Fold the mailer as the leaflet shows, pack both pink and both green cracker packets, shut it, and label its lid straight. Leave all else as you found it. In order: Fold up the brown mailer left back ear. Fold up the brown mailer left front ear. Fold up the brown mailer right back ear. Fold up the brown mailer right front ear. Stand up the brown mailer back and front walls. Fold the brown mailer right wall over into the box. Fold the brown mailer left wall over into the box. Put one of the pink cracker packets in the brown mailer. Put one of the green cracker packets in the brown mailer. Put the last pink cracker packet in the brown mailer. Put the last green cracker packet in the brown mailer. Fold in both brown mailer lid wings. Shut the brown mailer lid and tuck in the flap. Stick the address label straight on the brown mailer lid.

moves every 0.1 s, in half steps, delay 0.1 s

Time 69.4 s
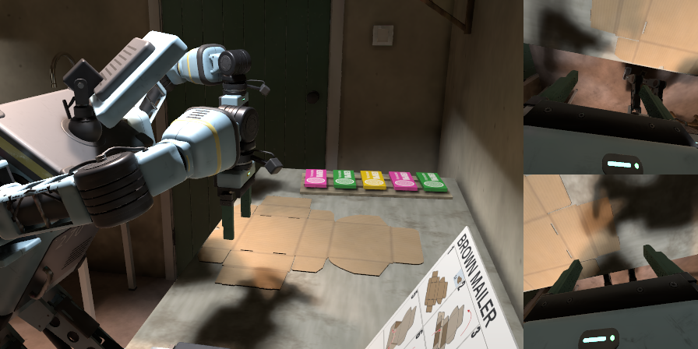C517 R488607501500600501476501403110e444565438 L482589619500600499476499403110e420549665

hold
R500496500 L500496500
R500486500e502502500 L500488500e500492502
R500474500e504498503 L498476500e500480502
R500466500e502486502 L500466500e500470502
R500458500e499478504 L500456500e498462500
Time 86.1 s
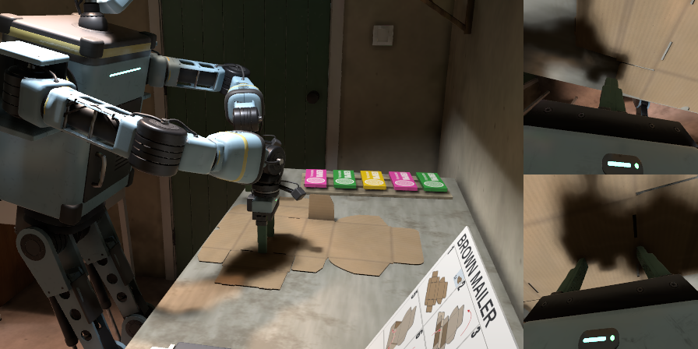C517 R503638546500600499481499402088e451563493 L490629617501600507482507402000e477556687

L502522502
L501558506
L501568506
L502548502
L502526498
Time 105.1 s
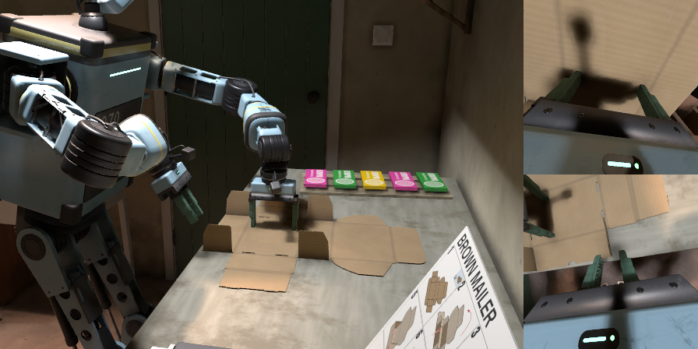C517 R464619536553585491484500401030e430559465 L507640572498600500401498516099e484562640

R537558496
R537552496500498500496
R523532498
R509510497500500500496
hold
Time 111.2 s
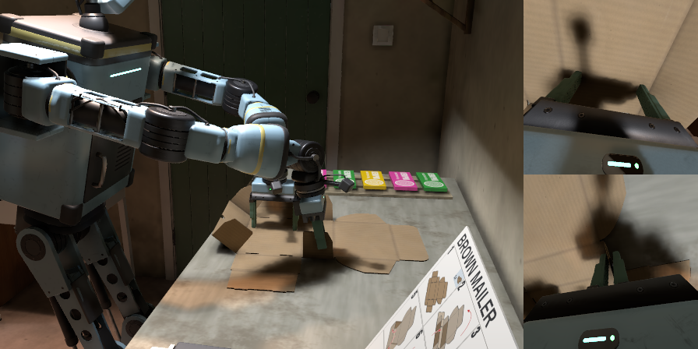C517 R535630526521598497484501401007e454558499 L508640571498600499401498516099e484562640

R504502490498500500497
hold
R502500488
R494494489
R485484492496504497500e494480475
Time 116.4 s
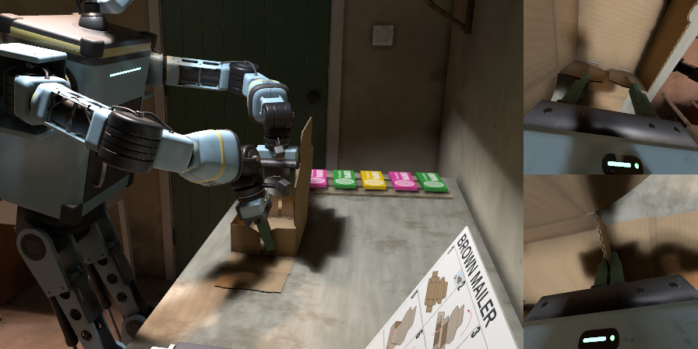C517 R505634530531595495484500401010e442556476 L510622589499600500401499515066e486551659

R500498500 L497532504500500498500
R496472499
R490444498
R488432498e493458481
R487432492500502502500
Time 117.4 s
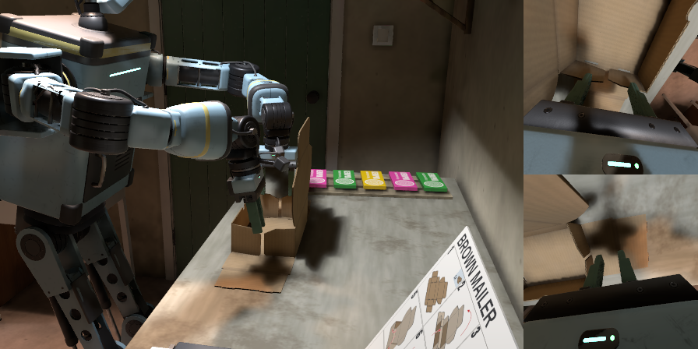C517 R498616508515599495485497401026e432545463 L510622589499600500401499515065e486551659

R488530395497500522500e477506480
R491552405497500520500e486520488
R492564422497502516500e493526495 Le500506502
R497546455
R503514484
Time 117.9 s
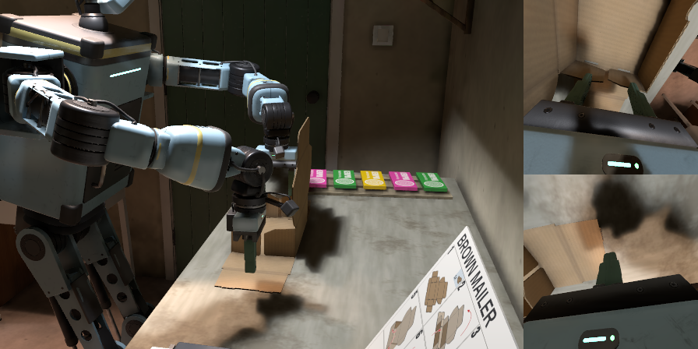C517 R494627486499600494485494401000e428549460 L510622589499600500401499515065e486550659

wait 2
R504500501
hold
R504500503
R504498503
hold
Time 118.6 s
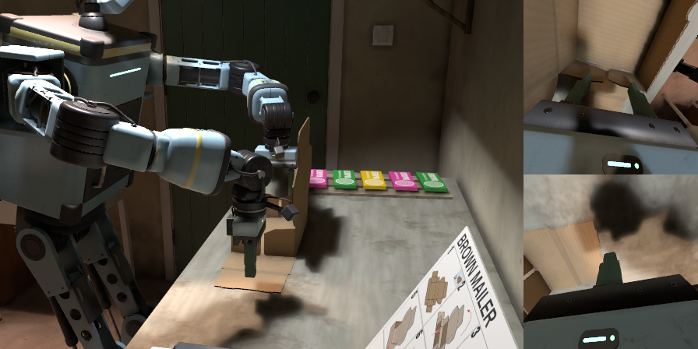C517 R495628486499600493485493401000e428549460 L510622589499600500401499515065e486550659

hold
hold
R491538503500502500500
R483572505500506500500
R487564504
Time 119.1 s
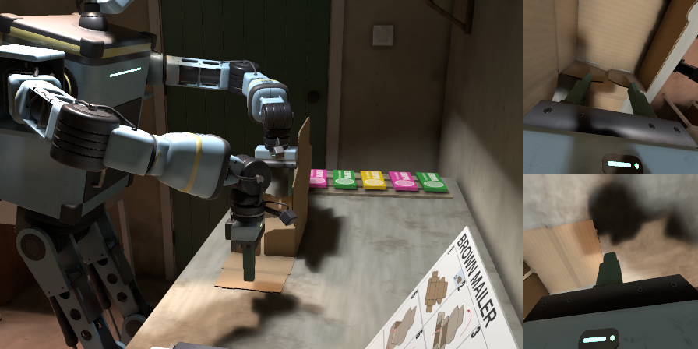C517 R492635487499600493482493402000e427552461 L510622589499600500401499515065e486550659

R498536502
R503514507
R504508513
R505506517 L497532504
R505504521
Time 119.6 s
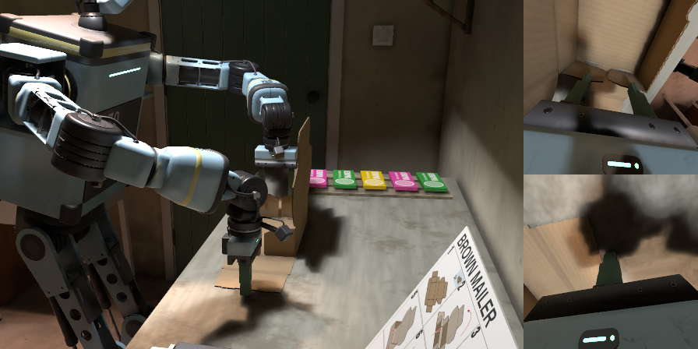C517 R492639488499600492482492402000e428554462 L510622589499600500401499515065e486550659

R503498517504500501500
R503492509506500501500
R503486509510500500500e493488493
R505484509515500496500
R504482511521498495500
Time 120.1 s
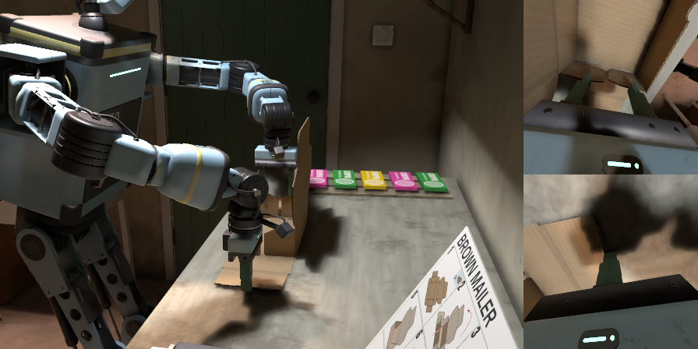C517 R492636489500600498481498402000e427553461 L510622589499600500401499515065e486550659

R504480511527498496500
R504480515533500495500
R503480517537500496500
R505482519537498494500
R505484521537498494500
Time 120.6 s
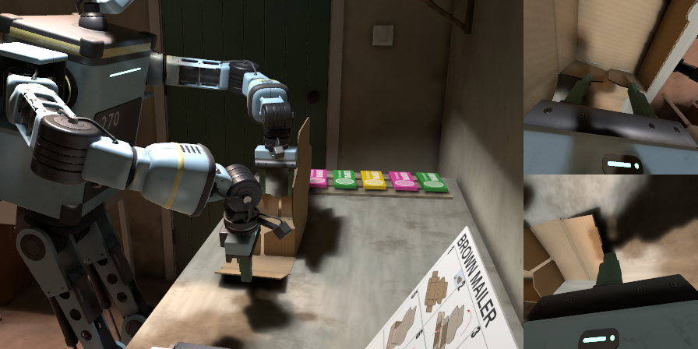C517 R493631491505596527482528406000e419555456 L510622589499600500401499515065e486550659

R506486525533500495500
R507488530529500495500
R508488536527498496500
R508490538521498497500
R510490542514500498500
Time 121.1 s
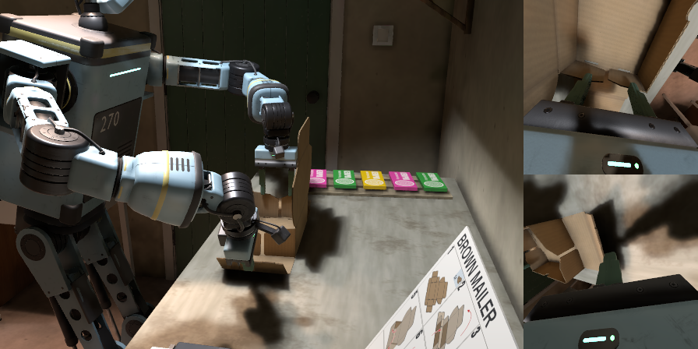C517 R494627498510586550485551416000e416558455 L510622589499600500401499515065e486550659

R507498544508500499500e511502506
R509518534506500499500e513506510
R506536523
R504544523
R504550527500498502500
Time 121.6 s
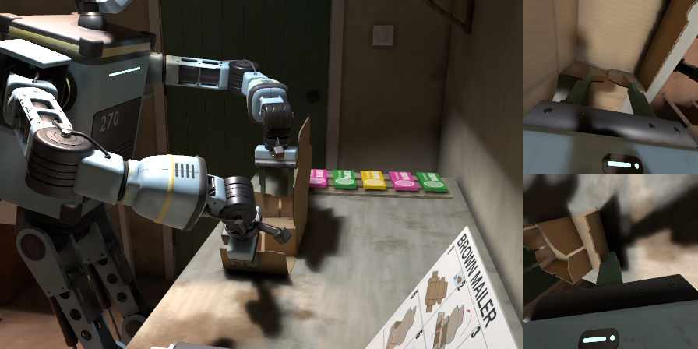C517 R496629503512583554485555418000e418560457 L510622589499600500401499515065e486550659

R499536530495498505500
R500512536491498505500
R501494543489498506500
R502478549487498506500
R512454538486500502500
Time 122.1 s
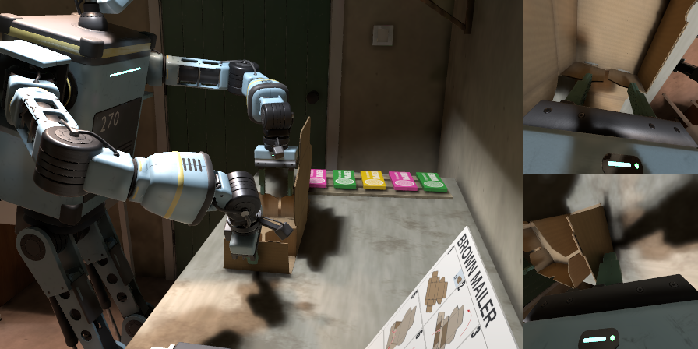C517 R496628510509588547484548414000e422558458 L510622589499600500401499515065e486550659

R512452540488500502514
R511460542488500502500e530466515
R510470540488500502522
R510480542489500502500
R511490544491500503513
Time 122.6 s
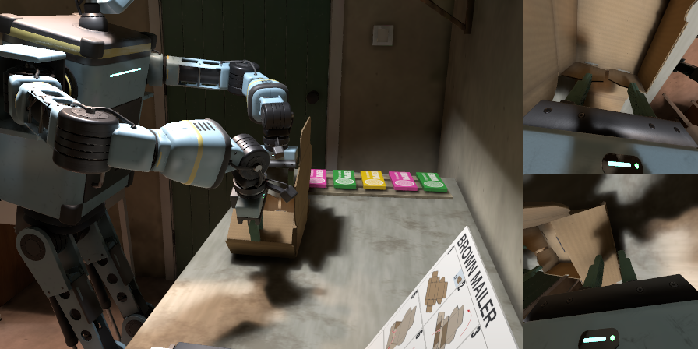C517 R498618521507593536483537409027e429551462 L510622589499600500401499516065e486550659

R511504544494498501500
R511514544
R511518546
R509516544498500502500
R507514530485500504500
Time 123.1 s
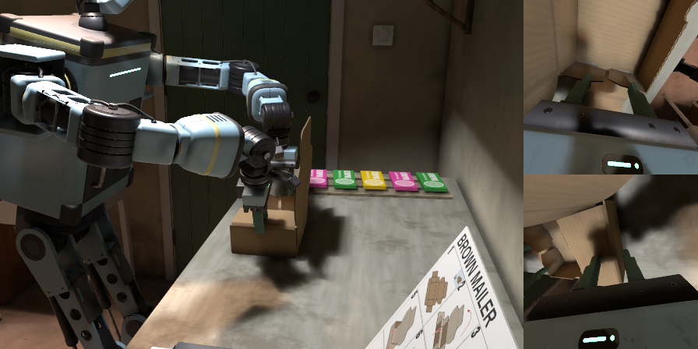C517 R500619533507594533483534407040e437552469 L510622589499600500401499516065e486550659

R504516511471500505497e538478540
R502520502465500507500
R502522498465500507500
R503518496477500504500
hold
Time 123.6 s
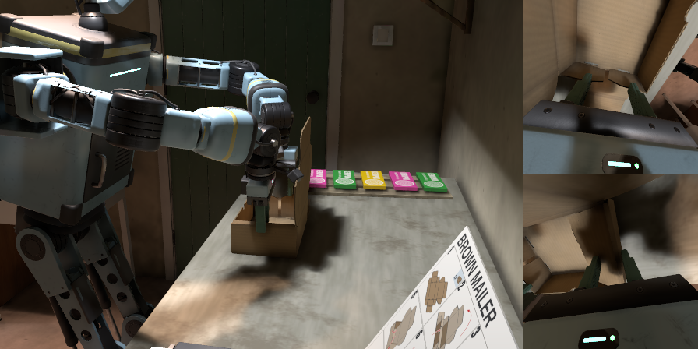C517 R501622535502600508482508402037e446547479 L510622589499600500401499516065e486550659

hold
R503518494495502495500
R505528495490502488500
R505532495488500484500
R505532493487500482500
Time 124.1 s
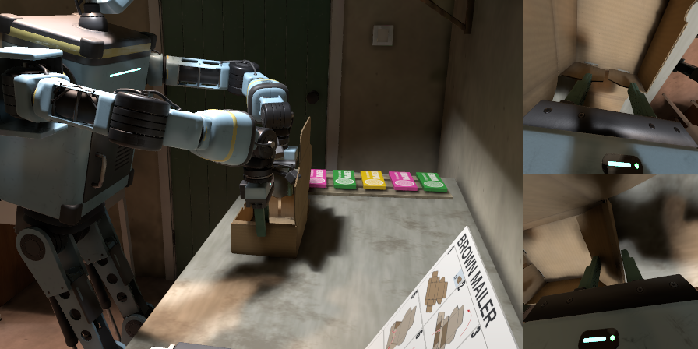C517 R501626535510600502482503402037e446548480 L510622589499600500401499516065e486550659

R506538491488502476500
R507542493493500468495e493510493
R506532489493500467500
R506514485493500467488
R504506486494500477500
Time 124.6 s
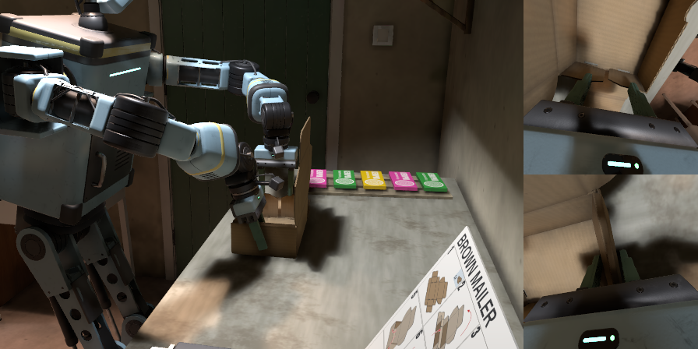C517 R502633532538592493482500402021e444550477 L510622589499600500401499516065e486550659

R504500488494500489490
R504498486492500497500
R503496482490500500495
R503494482
R504496486
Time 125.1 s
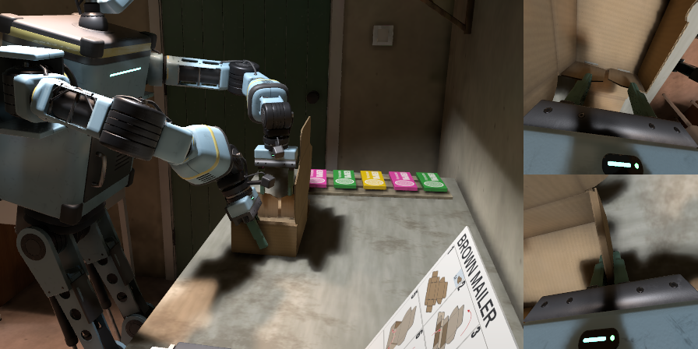C517 R502632531543590489483496402010e443550477 L510622589499600500401499515065e486550659

hold
R504500488496502501497
hold
hold
hold
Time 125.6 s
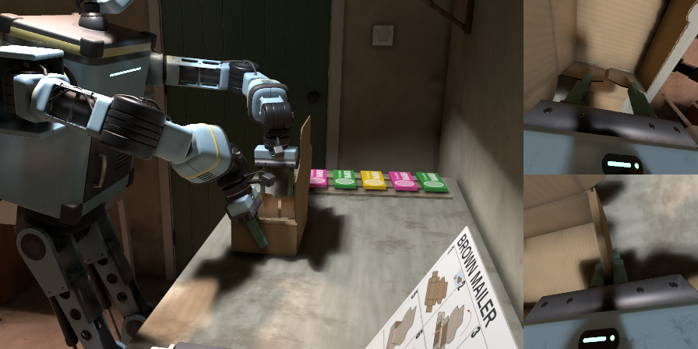C517 R502632531543590488482496402009e444550477 L510622589499600500401499515065e486550659

R504516488
R504530490
R504536490
R502538490
R502544490e508516511
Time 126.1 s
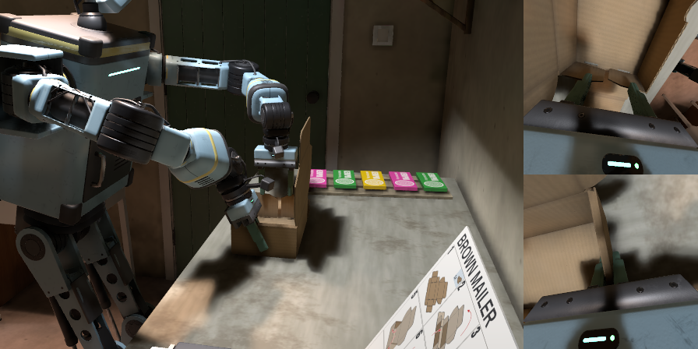C517 R502634531544589490482498402009e443552476 L510622589499600499401499515065e486550659

R500548488e510516514
hold
hold
hold
R502542490
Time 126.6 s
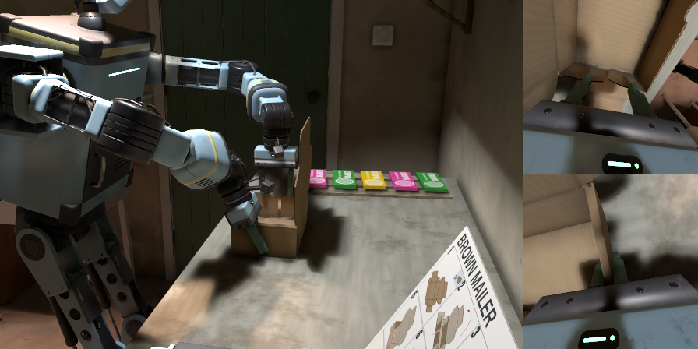C517 R502635531543590490482498402009e443552477 L510622589499600499401499515065e486550659

hold
R502532490
R502510488489500502500
R502496490488500502515
R503488492
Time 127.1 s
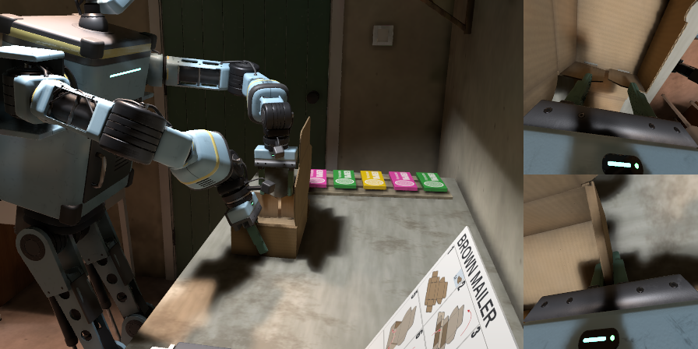C517 R502635530542590488483496402015e444552477 L510622589498600499401499515065e486551659

R506488499
hold
R504500501500500500497
R502500500504500501500
R502500498504500501487
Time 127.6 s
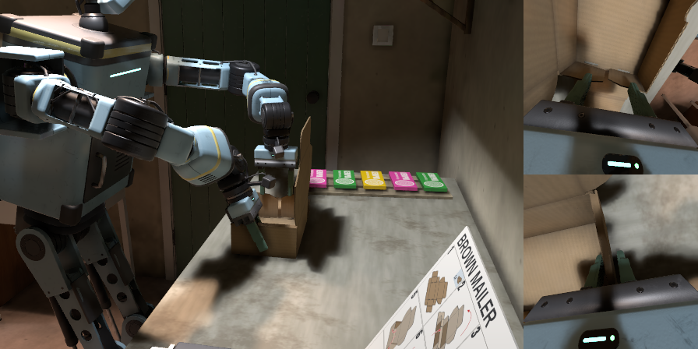C517 R502633530543590487482494402021e444551477 L510622589499600500401499515065e486550659

R501500494498500502500
R501498492494502501497
R501498492494502501500
hold
R502504490
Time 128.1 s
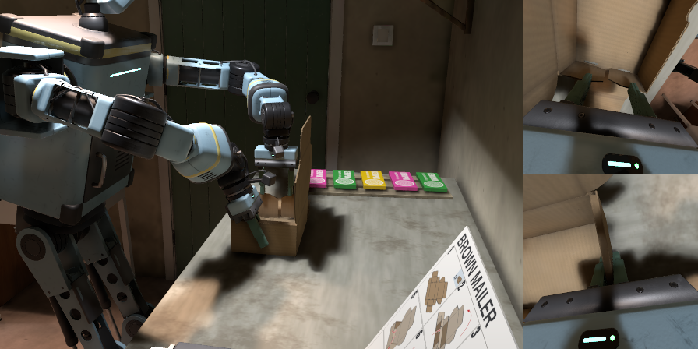C517 R502631531542590487482494402009e444550477 L510622589499600500401499515065e486550659

hold
R502504490
hold
R502512490
R502526490
R502536490e504512511
R502536490
R500544490
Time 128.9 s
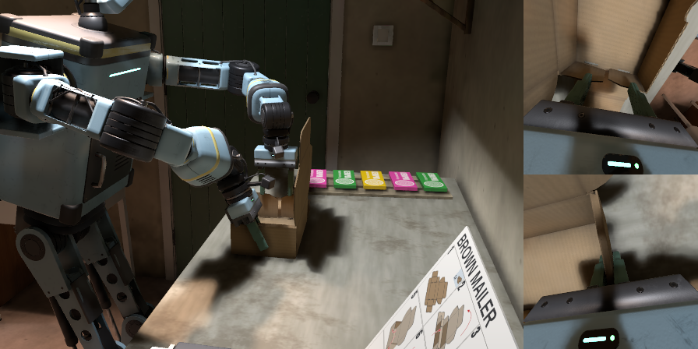C517 R502633531544589488482495402011e444551477 L510622589499600499401499515065e486550659

R500550490
R498548489
hold
hold
hold
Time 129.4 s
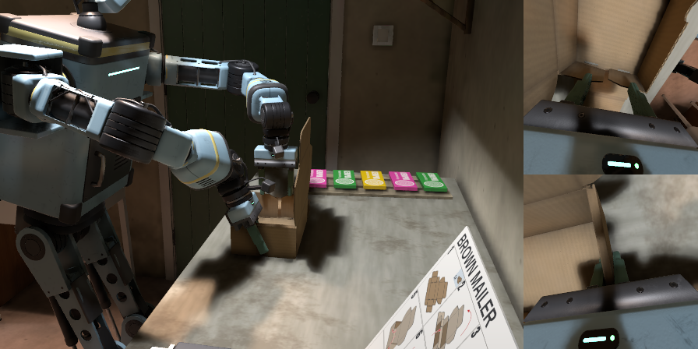C517 R502635531543590488482495402010e444552478 L510622589499600499401499515065e486550659

R500520488488500502500
R502500488485500504513
R501490492486502502500
R504488499
R506492503
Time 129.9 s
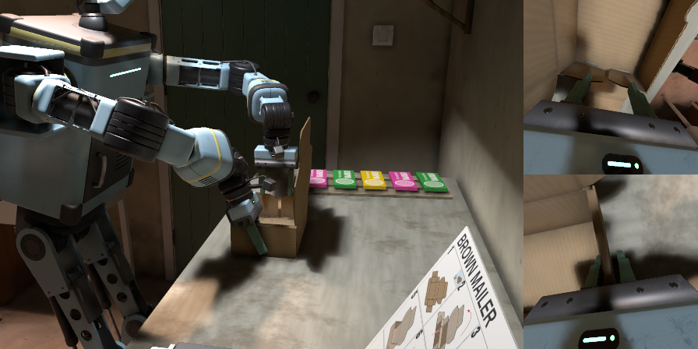C517 R502634530541590483482489402024e445551479 L510622589499600500401499515065e486550659

R504498503498500500497
R502502502504500499500e497494495
R502502500510500500488
R503498496502500500500
R501498492491500503496
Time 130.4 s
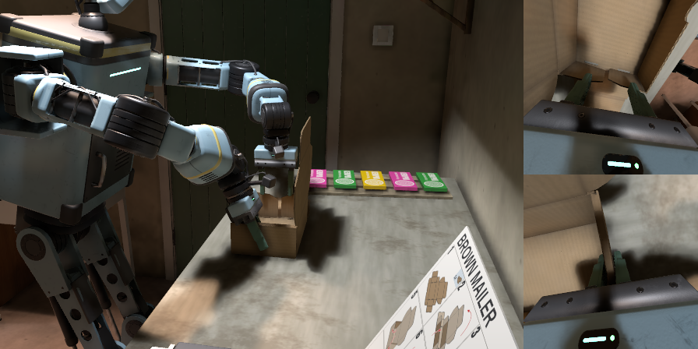C517 R502633530542590486482493402012e445550478 L510622589499600500401499515065e486550659

R501498492489500502500
R501502492494502501497
R501504492496502501497
R502504490494502501497
hold
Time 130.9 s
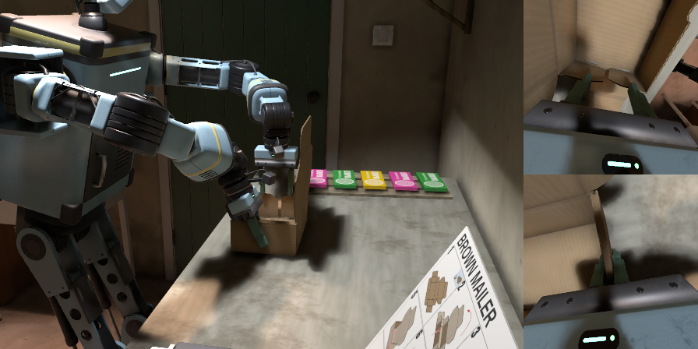C517 R502631531542589484482491402010e445549478 L510622589499600500401499515065e486550659

hold
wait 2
R502520488494500501506
R502536488
R502540488491502503500
R501534494
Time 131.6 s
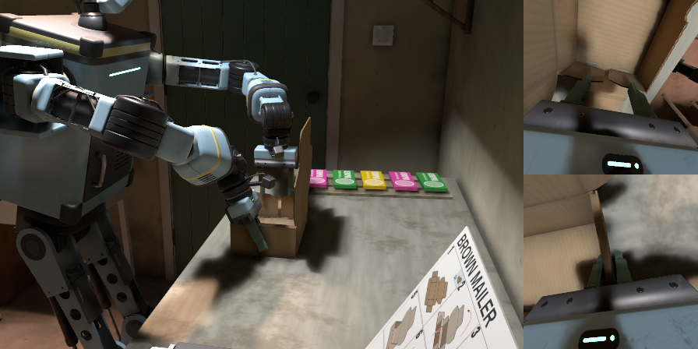C517 R502635530542589484483491402017e445552479 L510622589499600500401499515065e486550659

R501536492
R501542492
R501540492
hold
hold
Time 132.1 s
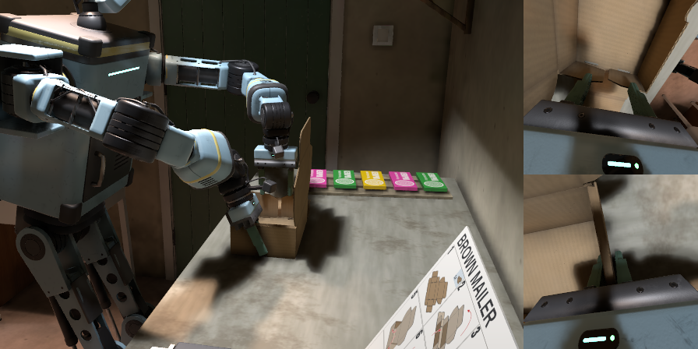C517 R502636530540590484483490402017e445552479 L510622589499600499401499515065e486550659

hold
R503540492e506516511
R503542492
hold
hold
